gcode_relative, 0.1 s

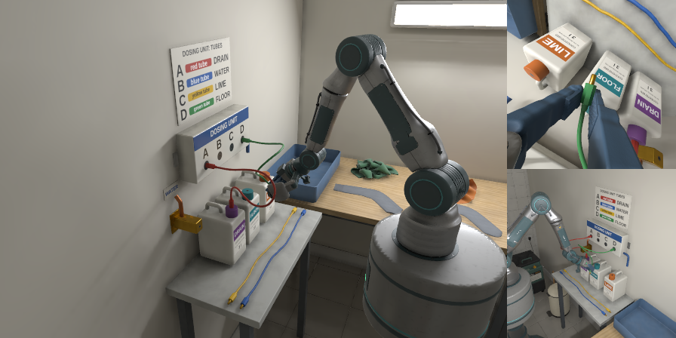R 584 -178 1031, 67 -11 -73, -15 95 -28, 15. Base. Camera 82 971 1712, 40 -81 -43, -90 -44 -1

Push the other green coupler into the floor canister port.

G91 G1 X8.7 Y1.1 Z8.8 A1.8 B-3.5 C0.2 S0.0
